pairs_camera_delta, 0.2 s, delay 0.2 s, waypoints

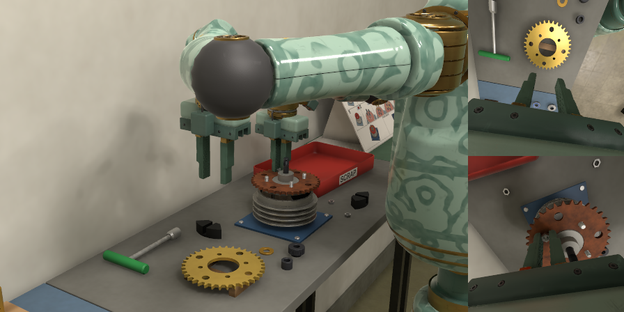R 103 24 1338, -1 95 32, 76 21 -62, 12. L -32 29 1015, -1 95 32, 83 19 -53, 34. Base. Camera 1402, 0 -95 -32

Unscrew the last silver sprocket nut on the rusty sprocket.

R: position x=+0 y=+0 z=+0 rotation rx=-0.2 ry=+23.0 rz=+7.7 grip=+9 | L: position x=+1 y=+0 z=+0 grip=-1 | base forward=+0 left=+0 turn_left=+0.0
